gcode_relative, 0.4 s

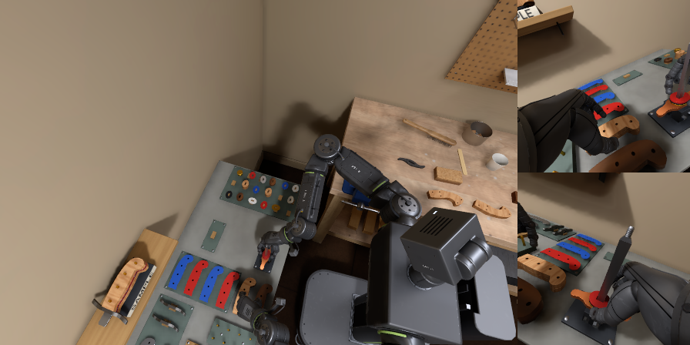R 459 -39 55, 6 42 -90, 100 -9 3, 19, tips 13 18 104, 13 61 105, 6 38 53, -9 36 47, -18 35 42. L 474 123 84, 0 -40 -92, -99 12 -5, 24, tips 13 -14 104, 13 -64 106, 6 -36 62, -8 -34 55, -18 -33 50. Base. Camera 409 237 1122, 14 -50 -86, -97 -25 -1

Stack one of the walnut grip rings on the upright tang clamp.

T1 G91 G1 X4.5 Y-11.8 Z4.3 A0.0 B0.0 C0.0 S23.1
T1 M100 (middle) 0.0 -0.4 6.5
T1 M100 (ring) 0.4 -0.5 4.4
T1 M100 (little) -0.6 -0.7 2.9
